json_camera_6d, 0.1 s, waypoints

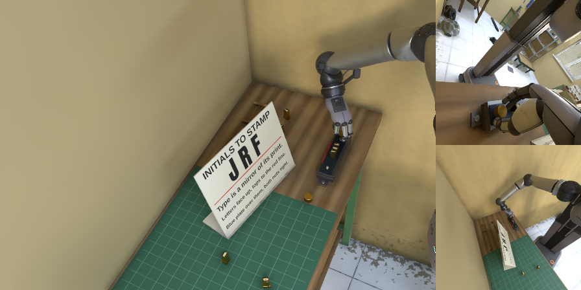R 353 -36 1280, 13 66 74, 18 72 -67, 27, tips 12 19 105, 20 59 105, 5 59 105, -8 34 55. Base. Camera 1023, -13 -66 -74
{"arm": {"position": [0.353, -0.036, 1.280], "rotation": [0.974, -0.225, 0.025, 0.183, 0.718, -0.672], "gripper": 0.027, "thumb": [0.012, 0.019, 0.105], "index": [0.020, 0.059, 0.105], "middle": [0.005, 0.059, 0.105], "ring": [-0.008, 0.034, 0.055]}, "base": [0.000, 0.000, 0.000]}

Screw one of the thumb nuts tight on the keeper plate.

{"arm": {"position": [0.354, -0.036, 1.282], "rotation": [0.974, -0.225, 0.024, 0.183, 0.718, -0.672], "gripper": 0.017, "thumb": [0.012, 0.025, 0.105], "index": [0.020, 0.055, 0.105], "middle": [0.005, 0.054, 0.105], "ring": [-0.008, 0.034, 0.055]}, "base": [0.000, 0.000, 0.000]}
